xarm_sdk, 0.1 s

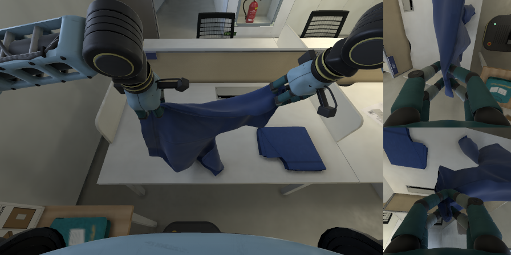R 447 -248 1264, 40 8 -91, -19 98 0, 0, tips 19 -2 131, 19 6 132, -19 8 130, -19 -9 130. L 405 96 1265, 35 1 -94, -94 -2 -35, 0, tips 19 -1 129, 19 -14 134, -19 -8 133, -19 8 133. Base. Head 0 55. Camera 126 -1 1574, 57 0 -82, 0 -100 0
right.set_servo_cartesian([447.0, -248.2, 1263.8, 180.0, 24.3, -169.0])
right.set_gripper_position(0)
right.move_thumb(18.6, -2.4, 131.1)
right.move_index(18.6, 6.4, 132.4)
right.move_middle(-18.6, 8.0, 129.6)
right.move_ring(-18.6, -9.0, 129.9)
left.set_servo_cartesian([405.2, 96.1, 1264.8, -159.4, 0.0, -89.0])
left.set_gripper_position(0)
left.move_thumb(18.6, -0.8, 129.2)
left.move_index(18.6, -13.6, 134.3)
left.move_middle(-18.6, -7.8, 132.7)
left.move_ring(-18.6, 7.8, 132.5)
base.move(0.0, 0.0, 0.0)
head.move(0.0, 55.1)

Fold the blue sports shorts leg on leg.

right.set_servo_cartesian([466.4, -242.0, 1242.1, 180.5, 24.2, -168.3])
right.set_gripper_position(1)
right.move_thumb(18.6, 26.6, 109.9)
right.move_index(18.6, -35.7, 95.4)
right.move_middle(-18.6, -28.4, 100.5)
right.move_ring(-18.6, 28.3, 101.5)
left.set_servo_cartesian([416.0, 102.0, 1243.4, -159.7, 0.0, -87.0])
left.move_thumb(18.6, -27.0, 110.3)
left.move_index(18.6, 35.1, 94.9)
left.move_middle(-18.6, 35.0, 96.2)
left.move_ring(-18.6, -34.8, 96.1)
base.move(0.1, 0.0, 0.0)
head.move(0.0, 55.0)
